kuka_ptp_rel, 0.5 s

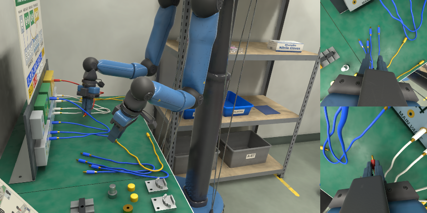R joints -16 9 94 10 -92 -38, 506 -51 70, 13 22 -97, 82 -57 -2, 12. L joints 35 -2 118 28 -108 -67, 421 335 145, 34 -31 -89, -67 -74 0, 24. Torso joints 737. Base. Camera 528 1146 613, -29 -87 -39, -96 28 7

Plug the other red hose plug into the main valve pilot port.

R: PTP_REL {A1 0.57, A2 -2.62, A3 7.34, A4 -0.63, A5 0.64, A6 20.02}
R: GRIP(0.5)
L: PTP_REL {A1 -0.02, A2 0.03, A3 -0.05, A4 -0.01, A5 0.02, A6 0.01}
